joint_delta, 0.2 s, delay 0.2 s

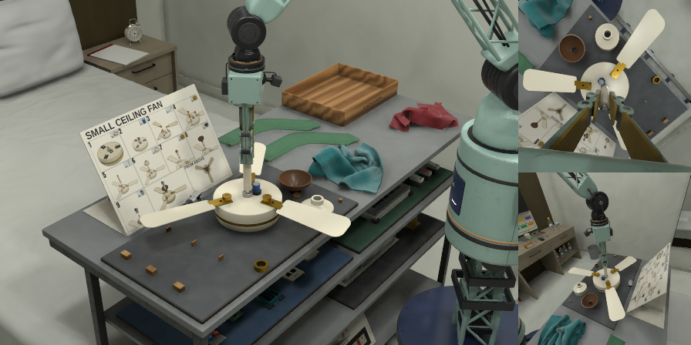R joints -13 33 108 0 38 -166, 735 157 1015, 0 0 -100, 3 100 0, 21. Torso joints 148. Base. Camera 627 1719 1885, 4 -86 -51, -100 -5 0

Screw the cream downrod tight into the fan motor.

R500501501500498500488 B500500500
